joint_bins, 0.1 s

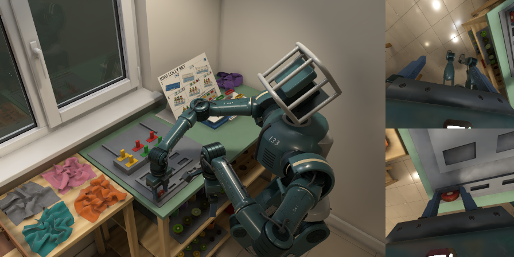R joints 86 10 -101 64 -88 77 99, 545 -34 35, 0 1 -100, -71 -71 0, 49. L joints 105 54 -81 120 108 -103 69, 362 206 249, 0 0 -100, 0 -100 0, 110. Torso joints 375. Base. Camera 485 976 1136, -6 -80 -60, -100 7 0

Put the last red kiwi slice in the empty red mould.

128 128 128 128 128 128 130 98 128 128 128 128 128 128 128 255 128 128 128 128
